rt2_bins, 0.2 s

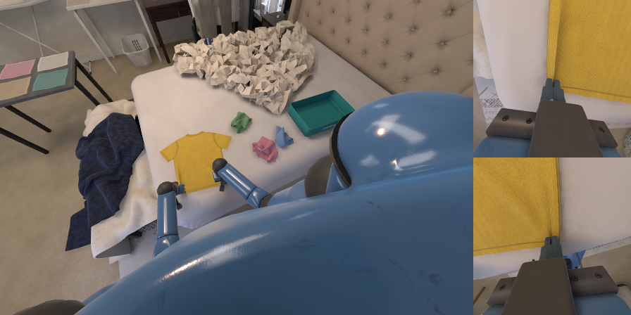R 419 -107 25, 0 0 -100, -22 -98 0, 2. L 479 146 22, 25 -6 -97, -23 -97 0, 3. Base. Camera 88 -29 941, 42 -22 -88, -45 -89 0

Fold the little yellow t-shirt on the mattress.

0 117 130 128 128 128 128 255 117 130 127 128 128 128 248 128 128 128
